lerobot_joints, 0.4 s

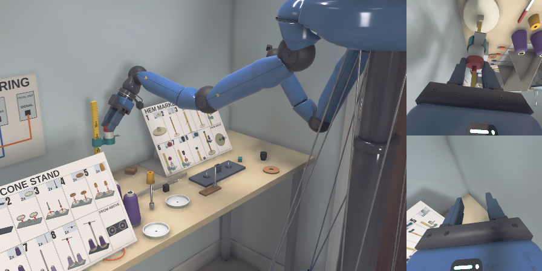R joints -10 13 131 144 97 25, 559 -264 338, 67 -47 -57, -58 -82 0, 52. L joints 11 51 53 -35 -89 65, 712 475 246, 10 61 -79, -99 16 0, 38. Torso joints 693. Base. Camera -643 1391 822, 64 -68 -36, -73 -69 1
{"right_j1.pos": -9.8, "right_j2.pos": 12.8, "right_j3.pos": 131.0, "right_j4.pos": 144.3, "right_j5.pos": 96.5, "right_j6.pos": 25.1, "right_grip.pos": 55, "left_j1.pos": 11.5, "left_j2.pos": 51.3, "left_j3.pos": 53.1, "left_j4.pos": -35.0, "left_j5.pos": -89.3, "left_j6.pos": 64.7, "left_grip.pos": 40, "t1.pos": 693.2, "forward.pos": 0.0, "left.pos": 0.0, "turn_left.pos": 0.0}

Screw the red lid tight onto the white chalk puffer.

{"right_j1.pos": -9.8, "right_j2.pos": 12.8, "right_j3.pos": 131.0, "right_j4.pos": 144.3, "right_j5.pos": 96.5, "right_j6.pos": 25.1, "right_grip.pos": 55, "left_j1.pos": 14.4, "left_j2.pos": 42.9, "left_j3.pos": 69.6, "left_j4.pos": -25.2, "left_j5.pos": -84.8, "left_j6.pos": 39.6, "left_grip.pos": 30, "t1.pos": 693.2, "forward.pos": 0.0, "left.pos": -0.1, "turn_left.pos": 0.0}
